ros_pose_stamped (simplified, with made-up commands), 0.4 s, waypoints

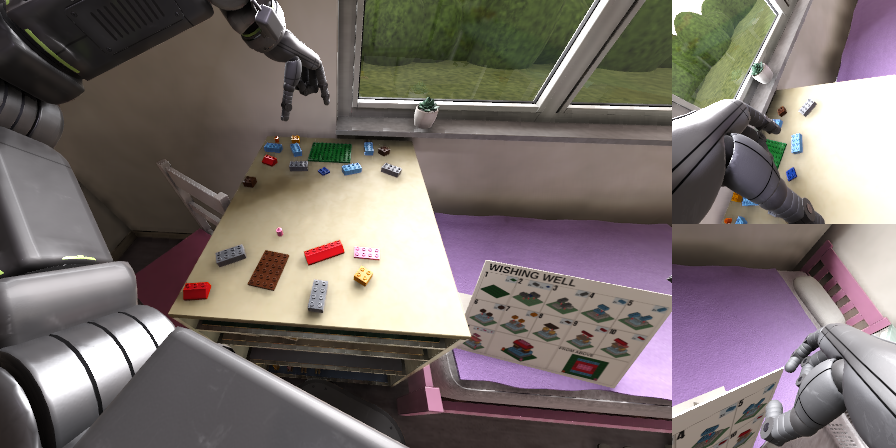R 596 -524 877, 1 0 -100, 66 -76 1, 19, tips 13 17 93, 14 62 93, 5 37 60, -8 34 53, -18 33 48. L 510 249 1120, 0 0 -100, -92 39 0, 61, tips 13 11 103, 13 -89 104, 5 -36 63, -8 -34 56, -18 -33 50. Base. Head 23 48. Camera 126 30 1288, 61 26 -75, 39 -92 0
right_pose: {position: {x: 0.5961, y: -0.5236, z: 0.8773}, orientation: {x: 0.937, y: 0.350, z: 0.003, w: 0.002}}
right_gripper: {position: 0.0191}
right_thumb: {thumb_x: 0.0128, thumb_y: 0.0174, thumb_z: 0.0935}
right_index: {index_x: 0.0136, index_y: 0.0615, index_z: 0.0929}
right_middle: {middle_x: 0.0053, middle_y: 0.0367, middle_z: 0.0595}
right_ring: {ring_x: -0.0084, ring_y: 0.0338, ring_z: 0.0531}
right_little: {little_x: -0.0175, little_y: 0.0328, little_z: 0.0477}
left_pose: {position: {x: 0.5100, y: 0.2489, z: 1.1204}, orientation: {x: -0.553, y: 0.833, z: -0.001, w: 0.001}}
left_gripper: {position: 0.0606}
left_thumb: {thumb_x: 0.0127, thumb_y: 0.0106, thumb_z: 0.1032}
left_index: {index_x: 0.0129, index_y: -0.0889, index_z: 0.1039}
left_middle: {middle_x: 0.0054, middle_y: -0.0364, middle_z: 0.0628}
left_ring: {ring_x: -0.0084, ring_y: -0.0336, ring_z: 0.0557}
left_little: {little_x: -0.0183, little_y: -0.0330, little_z: 0.0504}
base: {forward: 0.0000, left: 0.0000, turn_left: 0.000}
head: {pan: 0.396, tilt: 0.844}

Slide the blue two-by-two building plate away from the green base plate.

right_pose: {position: {x: 0.5952, y: -0.5253, z: 0.8748}, orientation: {x: 0.939, y: 0.343, z: 0.003, w: 0.006}}
right_gripper: {position: 0.0332}
right_thumb: {thumb_x: 0.0128, thumb_y: 0.0086, thumb_z: 0.0914}
right_index: {index_x: 0.0130, index_y: 0.0707, index_z: 0.0925}
right_middle: {middle_x: 0.0053, middle_y: 0.0367, middle_z: 0.0622}
right_ring: {ring_x: -0.0085, ring_y: 0.0339, ring_z: 0.0554}
right_little: {little_x: -0.0178, little_y: 0.0328, little_z: 0.0500}
left_pose: {position: {x: 0.5099, y: 0.2488, z: 1.1205}, orientation: {x: -0.552, y: 0.834, z: -0.001, w: 0.001}}
left_gripper: {position: 0.0608}
left_thumb: {thumb_x: 0.0126, thumb_y: 0.0104, thumb_z: 0.1033}
left_index: {index_x: 0.0135, index_y: -0.0891, index_z: 0.1042}
left_middle: {middle_x: 0.0053, middle_y: -0.0366, middle_z: 0.0633}
left_ring: {ring_x: -0.0087, ring_y: -0.0337, ring_z: 0.0563}
left_little: {little_x: -0.0180, little_y: -0.0327, little_z: 0.0510}
